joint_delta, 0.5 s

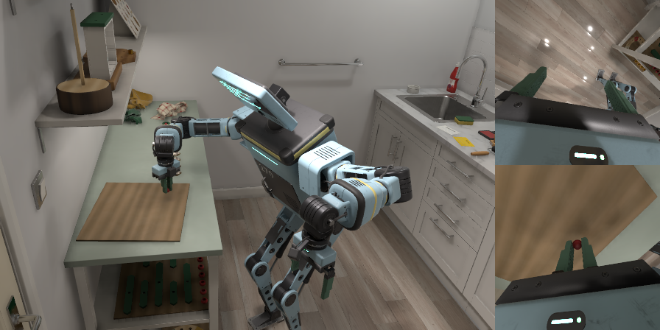R joints 103 52 -70 112 84 -101 131, 474 -258 66, 0 -1 -100, -95 -30 0, 16. L joints 17 114 12 85 114 -92 0, 428 579 214, 0 0 -100, 0 -100 0, 110. Torso joints 395. Base. Camera 1034 1158 977, -50 -73 -47, -84 55 4

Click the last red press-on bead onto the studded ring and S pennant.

R447729544553531543602484 L499500500500500500500500 B500500500
